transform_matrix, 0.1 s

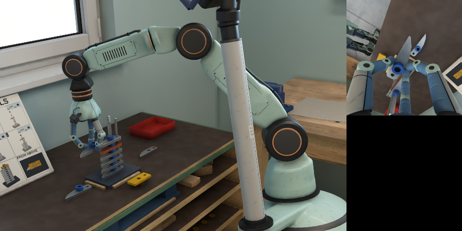R 378 401 172, -8 -2 -100, 97 22 -8, 17, tips 0 -31 146, 8 7 141, -4 6 143. Base. Camera -809 1021 707, 74 -59 -32, -63 -77 -4
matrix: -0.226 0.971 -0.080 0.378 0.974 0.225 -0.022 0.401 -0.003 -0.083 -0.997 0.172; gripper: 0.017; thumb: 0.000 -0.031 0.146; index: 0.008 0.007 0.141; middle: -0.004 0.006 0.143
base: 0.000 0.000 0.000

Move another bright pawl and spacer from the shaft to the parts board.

matrix: -0.227 0.971 -0.080 0.366 0.974 0.226 -0.017 0.418 0.002 -0.082 -0.997 0.125; gripper: 0.002; thumb: 0.000 -0.003 0.134; index: -0.001 -0.008 0.131; middle: 0.005 -0.018 0.131
